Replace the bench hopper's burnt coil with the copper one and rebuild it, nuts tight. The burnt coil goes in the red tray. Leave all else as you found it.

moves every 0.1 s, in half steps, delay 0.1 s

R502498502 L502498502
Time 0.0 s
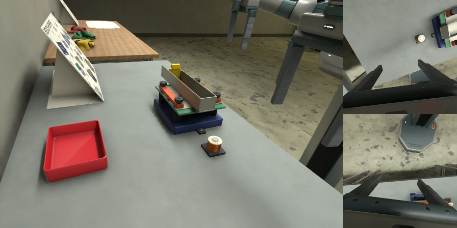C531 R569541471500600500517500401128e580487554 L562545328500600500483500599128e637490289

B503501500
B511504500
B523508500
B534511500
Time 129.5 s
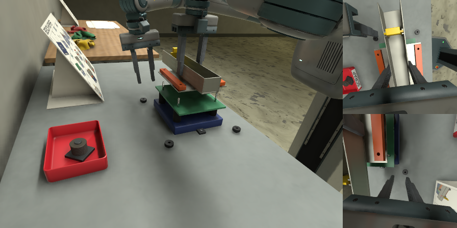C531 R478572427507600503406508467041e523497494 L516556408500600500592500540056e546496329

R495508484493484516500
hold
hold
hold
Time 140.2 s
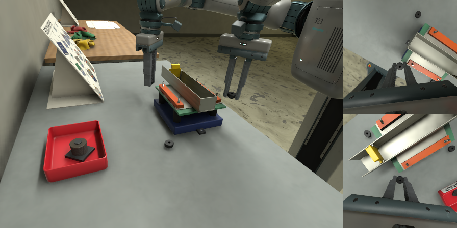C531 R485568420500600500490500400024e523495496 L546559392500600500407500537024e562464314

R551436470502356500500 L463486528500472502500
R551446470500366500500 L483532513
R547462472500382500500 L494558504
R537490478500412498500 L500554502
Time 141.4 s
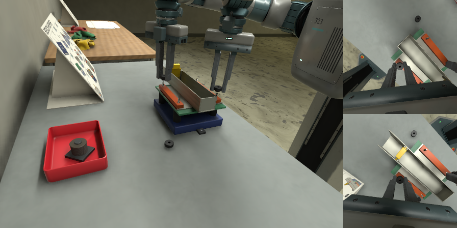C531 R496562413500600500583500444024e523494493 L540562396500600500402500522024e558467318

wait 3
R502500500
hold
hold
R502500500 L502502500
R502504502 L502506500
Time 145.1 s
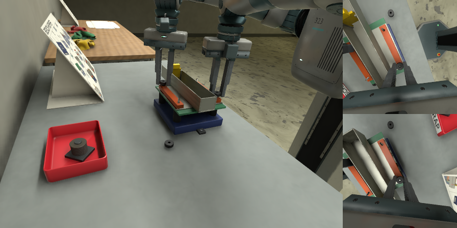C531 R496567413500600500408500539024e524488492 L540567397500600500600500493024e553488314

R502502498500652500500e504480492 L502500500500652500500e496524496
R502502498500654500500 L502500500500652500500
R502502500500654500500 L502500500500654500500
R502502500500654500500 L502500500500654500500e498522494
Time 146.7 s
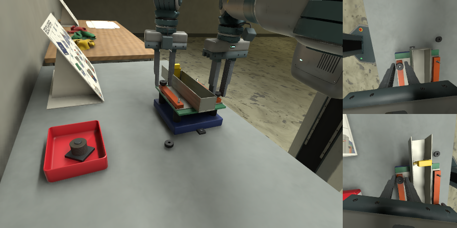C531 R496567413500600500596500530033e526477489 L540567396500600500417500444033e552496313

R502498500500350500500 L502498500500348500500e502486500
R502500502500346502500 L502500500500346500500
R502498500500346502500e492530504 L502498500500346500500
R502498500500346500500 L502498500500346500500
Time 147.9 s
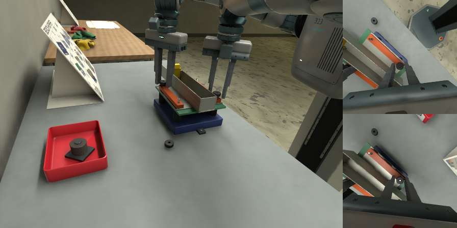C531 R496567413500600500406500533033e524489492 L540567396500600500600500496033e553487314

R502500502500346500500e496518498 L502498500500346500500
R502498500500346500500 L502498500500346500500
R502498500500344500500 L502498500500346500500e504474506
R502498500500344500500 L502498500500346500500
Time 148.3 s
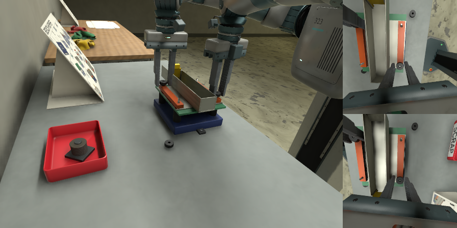C531 R496567413500600500412500452033e523492493 L540567396500600500570500572033e554483315

R502498500500344500500 L502498500500346500500
R502498500500346500500 L502498502502346500500e506472508
R502498500500346500500 L502498500500346500500
R502500500500346500500e498514498 L502498500502346500500
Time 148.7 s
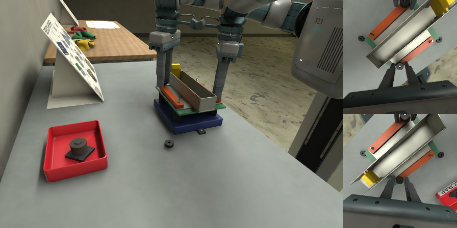C531 R495567413500600500478500402033e523495494 L540567396500600500493500600033e555478316

R502498500500346500500 L502498500500346500500
R502498500500346500500 L502498500500344500500
R502498500500344502500 L502498500500344500500e507466514
R502498500500370502500 L502498500500370500500
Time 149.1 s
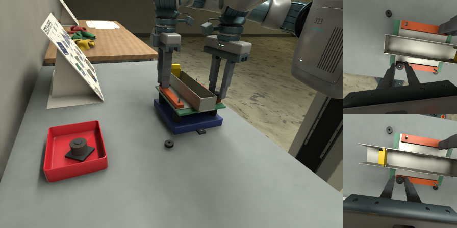C531 R496567413500600500558500418033e523497494 L540567396500600500421500561033e556473318

R502498500500414502500 L502498500500416500500
R504498500500484500480 L502498500500484500481
R502498500500556500500 L502498500500556502500
R502496500500610500500e500490492 L502498500500610500500
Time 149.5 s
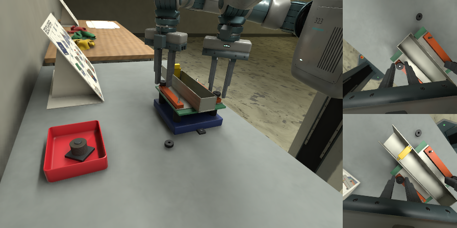C531 R496567413500600500586500449025e522498494 L540567396500600500403501524025e556471319

R502496500502640500500 L502498500500640500500e491536488
R502496500500652500500 L502498500502652500500
R502496500500656500500 L502498500502656500500
R502496500500658500500 L502498500500656500500e491538488
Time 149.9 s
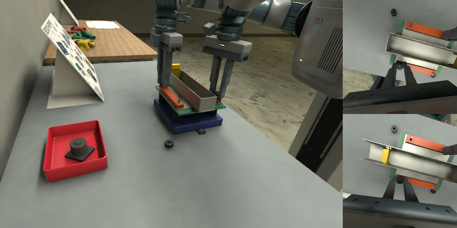C531 R495567413500600500530500405025e523496494 L540567396500600500444500583024e555476317

R502496500500658500500 L502498500500656500500
R502496500500656500500e502484494 L502498500500656500500e494530490
R502496500500656500500 L502498500500656500500
R502496500500656500500 L502498500500658500500
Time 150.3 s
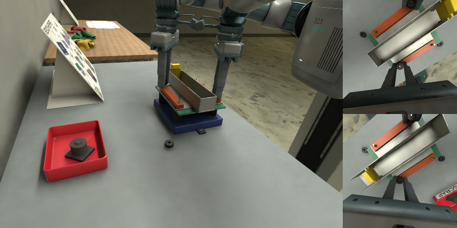C531 R495567413500600500448500415025e523493493 L540567396500600500525500597024e554481315

R502496500500658500500 L502498500500658500500e496530490
R502496500500658500500 L502498500500656500500
R502496500500658500500e502482490 L502498500500656500500
R502496500500658500500 L502498500500656500500
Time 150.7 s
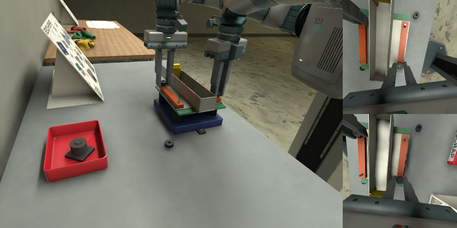C531 R496567413500600500401500484025e523491493 L540567396500600500590500544024e553485314

R502496500500656500500 L502498500500656500500
R502496500500656500500e504480492 L502498500500656500500e496526496
R502496500500656500500 L502498500500656500500
R502496500500658500500 L502498500500658500500
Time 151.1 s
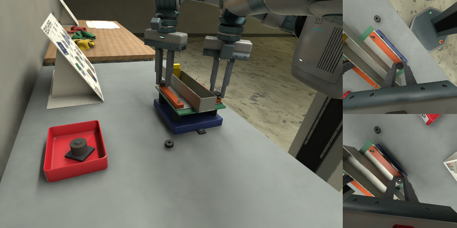C531 R496567413500600500423500564025e524487492 L540567396500600500592500462024e553489313

R502496500500658500500 L502498500500658500500e496522500
R502496500500658500500 L502498500500658500500
R502496500500656500500e506472490 L502498500500656500500
R502496500500656500500 L502498500500656500500
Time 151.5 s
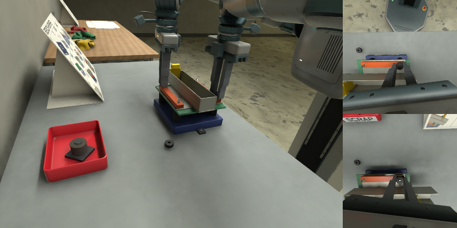C531 R496567413500600500498500600025e525483491 L540567396500600500532500405024e552493313

R502496500500656500500 L502498500500656500500
R502496500500658500500 L502498500500656500500e498516498
R502496500500640500500 L502498500500640502500
R502496500500596500500 L502498500500596502500
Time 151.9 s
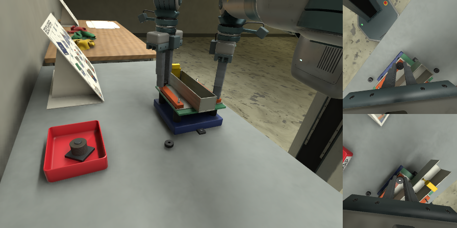C531 R496567413500600500574500568025e526479490 L540567396500600500450500413024e552496313

hold
hold
hold
hold
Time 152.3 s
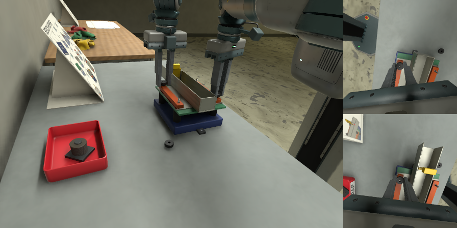C531 R496567413500600500591500542025e526478489 L540567396500600500426500433024e552496313

hold
R502496500500454500510 L502498500500454500510
R502496500500406502508 L502498500500406500509
R502498500500366500500 L502498500500366500500
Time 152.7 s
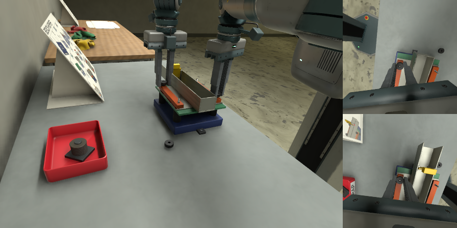C531 R495567413500600500586500551034e526479490 L540567396500600500433500426034e552496313

R502500500500350500500 L502498500500350500500e502482504
R502500500500346500500 L502498500500346500500
R504498500500344500500e494526504 L502496500500344500500
R504498500500344500500 L502498500500344500500
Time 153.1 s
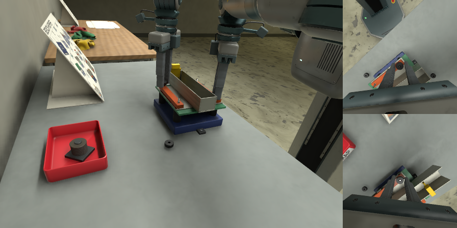C531 R495567413500600500524500597033e525484491 L540567396500600500506500400033e552493313

R502498500500344502500 L502498500500344500500
R502498500500344500500 L502498500500344500500e502480506
R502498502500342500500 L502498500500344500500
R502498500500342500500 L502498500500344500500
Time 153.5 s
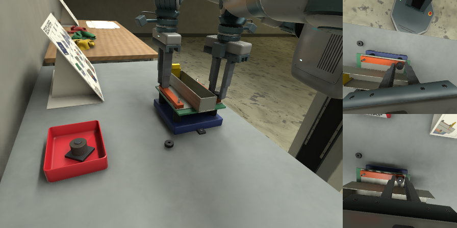C531 R496567413500600500443500582033e524487492 L540567396500600500579500439033e553490313

R502498502500342500500e496522502 L502498500500344500500e502478506
R502498500500344500500 L502498500500342500500
R502498500500344500500 L502498500500342500500
R502500500500344500500 L502498502500342500500e502476506
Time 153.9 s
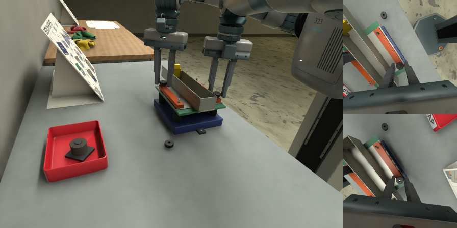C531 R496567413500600500401500510033e523490493 L540567396500600500598500519033e553486314

R502498500500344500500 L502498500500344500500
R502498500500342500500 L502498500500344500500e504472506
R502498500500342500500 L502498500502344500500
R502498500500342500500e498516498 L502498500502344500500e506472506
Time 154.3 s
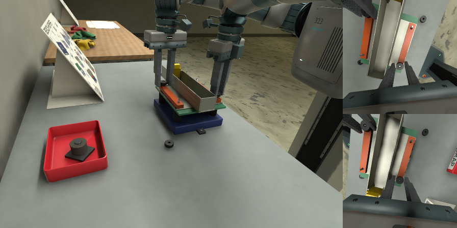C531 R496567413500600500427500432033e523494493 L540567396500600500550501587033e554481315

R502498500500344500500 L502498500502344500500
R502498500500344500500 L502498500500344500500
R502498500500344500500 L502498500500344500500e506470510
R502498500500344500500 L502498500500344500500
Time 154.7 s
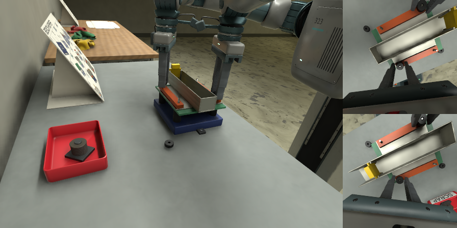C531 R496567413500600500504500400033e523496494 L540567396500600500468500595033e555477316

R502498500500344502500e498512496 L502498500502344500500
R504498500500346502500 L504498500502346500500
R504498500500380502500 L502498500502382500500
R502498500500430500481 L502498500500430500481
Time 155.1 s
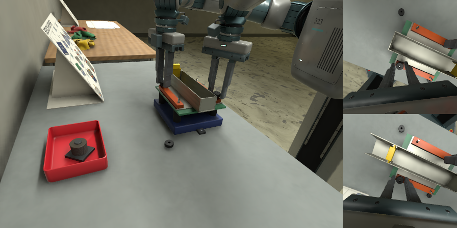C531 R496567413500600500577500436033e523497494 L540567396500600500408500539033e556472318

R502498500500506500500 L502498500500506500500e498500502
R502500500500574500500 L502498500500574500500e496514494
R502500500500622500500 L502498500500622500500
R502498500500646500500 L502498500500646500500
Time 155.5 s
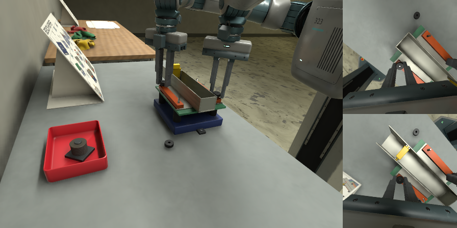C531 R496567413500600500575500434024e523497494 L540567396500600500409500541024e556472318

R502498500500654500500e500490492 L502498500500654500500
R502500500500656500500 L502498500500656500500
R502500500500656500500 L502498500500656500500e493532488
R502500500500658500500 L502498500500656500500
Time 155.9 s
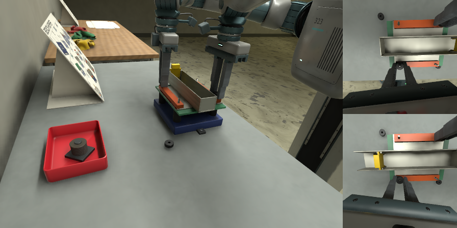C531 R496567413500600500503500400024e523495494 L540567396500600500469500595024e555479316

R502500500500658500500e502486496 L502498500500656500500
R502500500500658500500 L502498500500656500500
R502500500500656500500 L502498500500656500500
R502500500500656500500 L502498500500656500500e494530496
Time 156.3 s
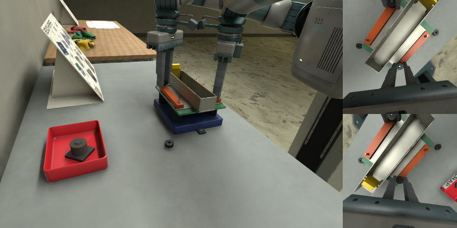C531 R496567413500600500426500433024e523493493 L540567396500600500551500586024e554483314

R502500500500656500500e502484494 L502498500500656502500
R502500500500658500500 L502498500500656502500
R502500500498658500500 L502498500500658502500
R502500500498658500500 L502498500500658502500e496526498
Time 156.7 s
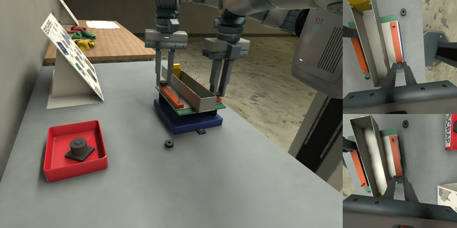C531 R496567413500600501401500511024e523490493 L540567396500600500598500518024e553487314

R502500500498656500500e504480496 L502498500500658500500
R502500500500656500500 L502498500500656500500
R502500500500656500500 L502498500500656502500
R502500500500658500500 L502498500500656500500e498520494
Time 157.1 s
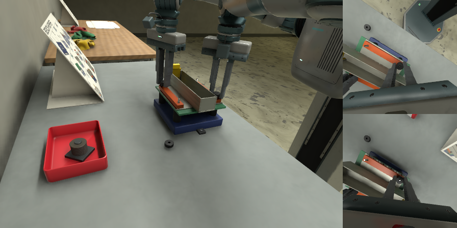C531 R496567413500600500443500582024e524486492 L540567396500600500578500438024e553491313

R502500500500658500500 L502498500500656500500
R502500500500658500500 L502498500500656500500
R502500500500658500500 L502498500500656500500
R502500500500656500500e505474488 L502498500502656500500e500522496
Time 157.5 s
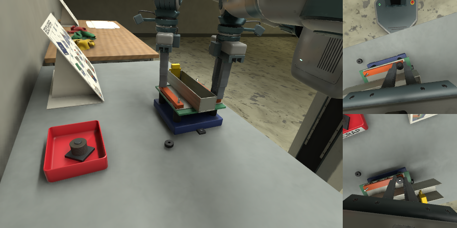C531 R496567413500600500525500597024e525483491 L540567396500600499505499400024e552494313

R502500500500656500500 L502498500502656500500
R502500500500626500500 L502498500502628500500
R502500500500582500510 L502498500500582500510
R502500500500510500508 L502498500500510500509
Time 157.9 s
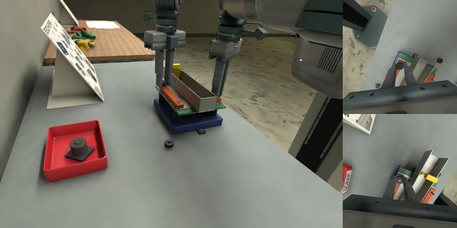C531 R496567413500600500586500551024e526478490 L540567396500600500433500426024e552496313

R502498500500438500500 L502498500502438500500
R502496500500386500500 L502498502502386500500e502488500
R502496500500358500500 L502498500502358500500
R502498500500348502500 L502498500500348500500
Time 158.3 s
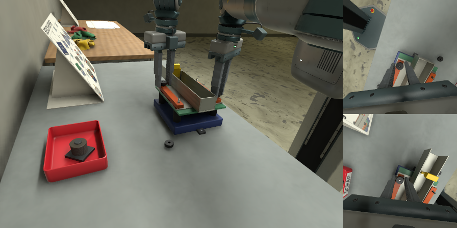C531 R496567413500600500568500573032e525481490 L540567396500600500457500410034e552495313

R502498500500344502500 L502498500500344500500e502482502
R502498500500342500500 L502498500500344500500
R502498500500342500500e494526502 L502498500500344500500
R502498500500344500500 L502500500500344500500
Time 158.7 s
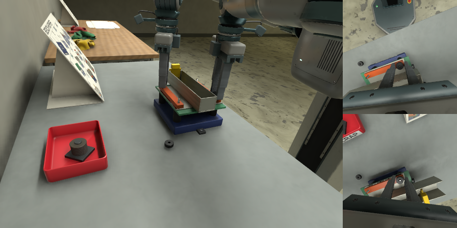C531 R496567413500600500490500599032e524486492 L540567396500600500539500408033e552492313

R502498500500344500500 L502498500500344500500e502478506
R502498500500344500500 L502498500500344500500
R502498502500344500500 L502498500500342500500
R502498500500342500500e496522502 L502498502500342500500e504476502
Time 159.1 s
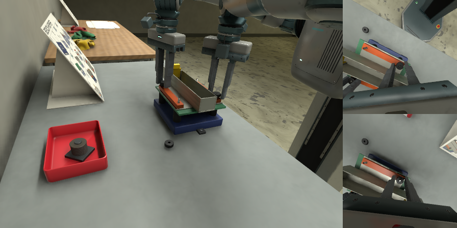C531 R496567413500600500418500558032e524489492 L540567396500600500595500469033e553489314

R502500500500342500500 L502498500500344500500
R504498500500342500500 L502498500500344500500
R502498500500344500500 L502498500500344500500
R502498500500344500500e496518498 L502498500500344500500e504476504
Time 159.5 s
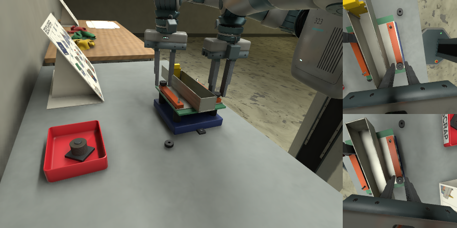C531 R496567413500600500403500476032e523492493 L540567396500600500586500551033e554485314

R502498500500344500500 L502498500500344500500
R502498500500344500500 L502498500500344500500
R502498500500344500500 L504498500500344500500e506472506
R502498500500342500500 L504498500502344500500
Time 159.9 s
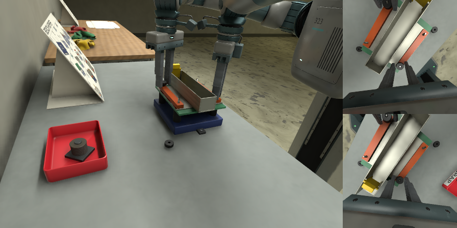C531 R496567413500600500454500411032e523495494 L540567396500600500518500598033e554480315

R502500500500342500500e498512496 L502498500500342500500
R502498500500342500500 L502498500500342500500
R502498500500344502500 L502498500500344500500e507468512
R502498500500344502500 L502498500500344500500
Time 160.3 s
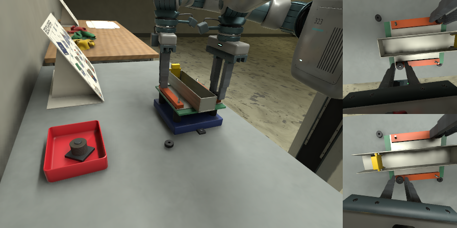C531 R495567413500600500537500407032e523496494 L540567396500600500438500578033e555475317

R502498500500364502500 L502498500500366502500
R504498500500410500500 L502498500500410502500
R502498500500454500500
L502498500502482500500
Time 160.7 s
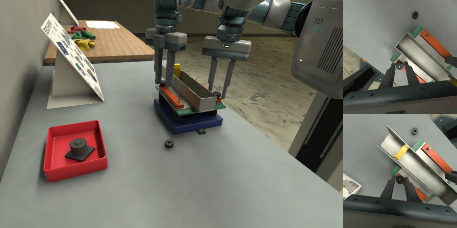C531 R496567413500600500587500451032e522498494 L540567396500600500403500522033e556471318

R502498500
hold
L502498500500500500500
R502498500500522500481 L502498500500522500481
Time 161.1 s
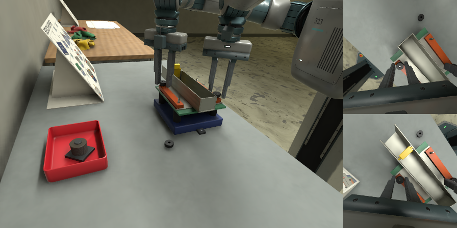C531 R496567413500600500589500454032e522498494 L540567396500600500402500518033e557471318

R502498500502566500500 L502498500500566500500
R502498500500610500500 L502498500500610500500e492528494
R502498500500638500500 L502498500500640500500
R502498500500650500500e500488494 L502498500500652500500
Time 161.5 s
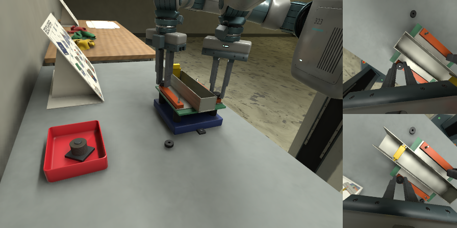C531 R495567413500600500567500426024e523497494 L540567396500600500414500551024e556474317

R502498500500656500500 L502498500500656502500
R502498500500656500500 L502498500500656502500e494532490
R504498500500658500500 L502500500500656500500
R504498500500656500500e502486496 L502500500500656500500
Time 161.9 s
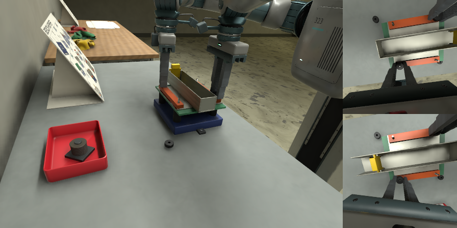C531 R495567413500600500490500401024e523495494 L540567396500600500481500598024e555479316

R504498500500658500500 L502500500500656500500
R504498500500656500500 L502500500500656500500e494530494
R502498500500658500500 L502500500500656500500
R502498500500656500500 L502498500500656500500
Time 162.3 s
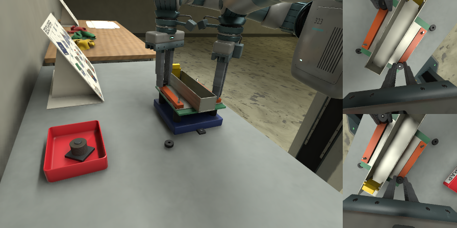C531 R495567413500600500418500443024e523493493 L540567396500600500561500579024e554484314

R502498500500658500500e502484492 L502498500500658500500e496528494
R502498500500656500500 L502500500500658500500
R502498500500658500500 L502500500500656500500
R502498500500658500500e502480492 L502500500500656500500e498526494
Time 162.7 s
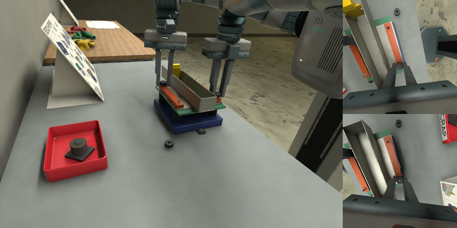C531 R496567413500600500403500524024e524490493 L540567396500600500600500505024e553488314

R502498500500658500500 L502500500500656500500
R502498500500656500500 L502498500500656500500
R502498500500656500500 L502498500500656500500e498522494
R502498500500656500500 L502498500500658500500
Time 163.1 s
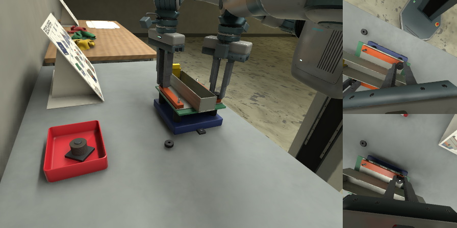C531 R496567413500600500455500589024e524486492 L540567396500600500570500429024e552492313

R502498500500658500500e504478490 L502500500500658500500
R502498500500658500500 L502500500500656500500
R502498500500658500500 L502500500500656500500
R502498500500656500500 L502500500500656500500e498520498
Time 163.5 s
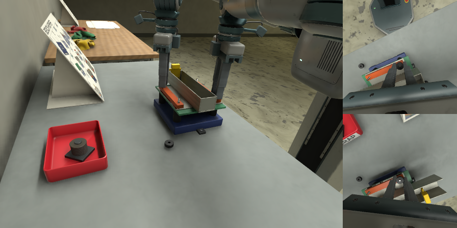C531 R496567413500600500538500593024e525482491 L540567396500600500492500400024e552495313

R502498500500642500500 L502500500500642500500
R502498500500600502500 L502500500500600500500
R502498500500542502510 L502498500500542500510
R502498500500466500509 L502498500500466500509
